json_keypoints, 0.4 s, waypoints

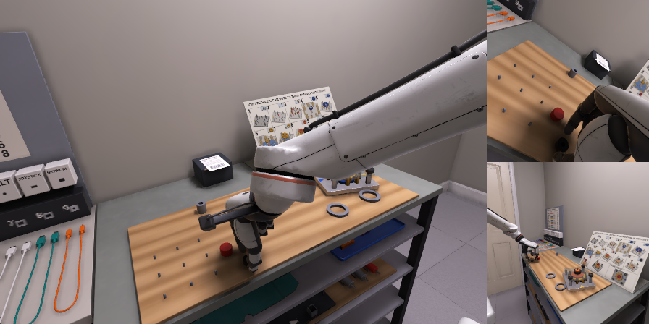R 526 156 837, 0 0 -100, 94 -33 0, 19, tips 22 38 177, 22 96 178, 9 61 105, -14 57 94, -30 55 85. Base. Camera 187 414 1257, 71 -56 -42, -65 -76 -8
{"arm": {"points": [526.1, 156.9, 957.3, 507.5, 163.0, 837.3, 544.4, 149.9, 837.3], "thumb": [21.7, 37.9, 176.6], "index": [22.0, 95.5, 178.1], "middle": [8.8, 61.2, 105.2], "ring": [-13.8, 57.5, 93.8], "little": [-30.1, 55.5, 84.5]}, "base": [0.0, 0.0, 0.000]}

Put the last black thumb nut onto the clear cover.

{"arm": {"points": [525.7, 156.4, 949.8, 507.3, 162.9, 829.7, 544.6, 149.3, 829.8], "thumb": [21.4, 37.3, 176.6], "index": [21.6, 95.5, 177.8], "middle": [8.7, 61.4, 105.5], "ring": [-13.9, 57.6, 94.0], "little": [-29.8, 55.5, 84.2]}, "base": [-0.1, 0.0, 0.000]}
